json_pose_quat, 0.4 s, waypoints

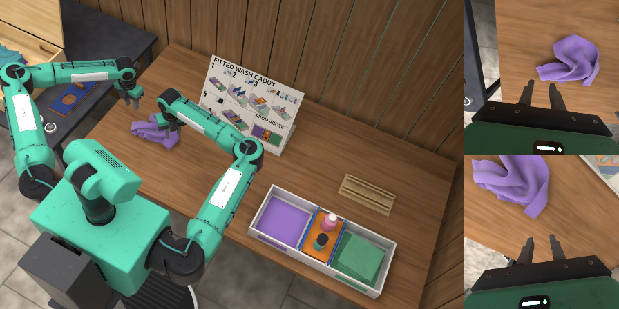R 568 110 144, 0 -1 -100, 70 -72 1, 33. L 609 334 146, -2 -1 -100, -3 -100 1, 32. Base. Camera -264 -488 1562, 51 21 -84, 46 -89 6
{"right": {"position": [0.568, 0.110, 0.144], "rotation": [0.006, 0.926, 0.376, -0.002], "gripper": 0.033}, "left": {"position": [0.609, 0.334, 0.146], "rotation": [0.004, 1.000, -0.013, -0.009], "gripper": 0.032}, "base": [0.000, 0.000, 0.000]}

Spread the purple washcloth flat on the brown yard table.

{"right": {"position": [0.594, 0.148, 0.088], "rotation": [0.005, 0.808, 0.589, 0.003]}, "left": {"position": [0.671, 0.290, 0.089], "rotation": [0.004, 0.999, 0.051, -0.005]}}
